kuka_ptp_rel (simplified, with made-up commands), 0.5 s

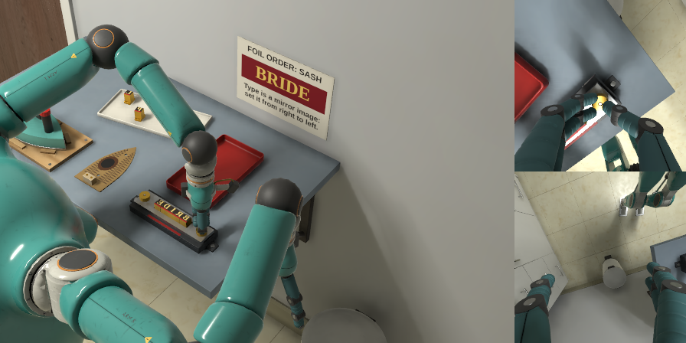R joints 101 113 -60 119 116 -100 -55, 350 -395 220, 0 0 -100, 0 100 0, 126, tips 0 -75 146, 12 74 147, -12 74 147. L joints 131 29 -102 96 -68 65 -36, 417 -60 55, -1 0 -100, -51 -86 0, 6, tips 0 11 144, 12 -12 147, -12 -12 146. Torso joints 430. Base. Camera -139 -946 1207, 46 57 -68, 80 -61 3

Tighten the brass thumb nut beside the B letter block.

R: PTP_REL {A1 0.02, A2 0.06, A3 0.01, A4 0.01, A5 0.02, A6 0.00, A7 -0.04}
L: PTP_REL {A1 -1.87, A2 0.47, A3 2.48, A4 0.42, A5 -2.33, A6 1.97, A7 -17.19}
L: GRIP(0.0)
